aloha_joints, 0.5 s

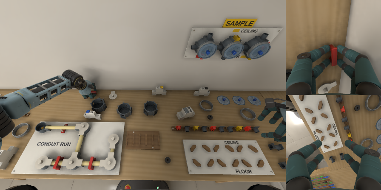R joints 88 111 -85 128 93 -93 38, 298 -441 1071, 0 0 -100, 94 -35 0, 49, tips 18 -33 131, 19 33 131, -19 33 131, -19 -33 131. L joints 65 46 -86 68 -112 50 30, 620 324 871, 38 0 -93, 93 2 38, 13, tips 18 14 131, 19 -15 131, -19 -15 131, -19 15 131. Torso joints 783. Base. Head 0 52. Camera 128 -1 1476, 61 0 -79, 0 -100 0
[1.129, 0.797, -1.499, 1.181, -1.961, 0.874, 0.521, 0.11, 0.018, 0.014, 0.131, 0.019, -0.015, 0.131, -0.019, -0.015, 0.131, -0.019, 0.015, 0.131, 1.543, 1.941, -1.477, 2.237, 1.618, -1.621, 0.660, 0.44, 0.018, -0.033, 0.131, 0.019, 0.033, 0.131, -0.019, 0.033, 0.131, -0.019, -0.033, 0.131, 0.783, 0.000, 0.000, 0.000, -0.001, 0.909]

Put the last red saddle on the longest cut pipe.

[1.129, 0.797, -1.499, 1.181, -1.961, 0.874, 0.521, 0.00, 0.018, 0.000, 0.124, 0.019, 0.008, 0.120, -0.019, 0.007, 0.120, -0.019, -0.006, 0.121, 1.543, 1.941, -1.477, 2.237, 1.618, -1.621, 0.660, 0.44, 0.018, -0.033, 0.131, 0.019, 0.033, 0.131, -0.019, 0.033, 0.131, -0.019, -0.033, 0.131, 0.783, 0.000, 0.000, 0.000, -0.001, 0.908]
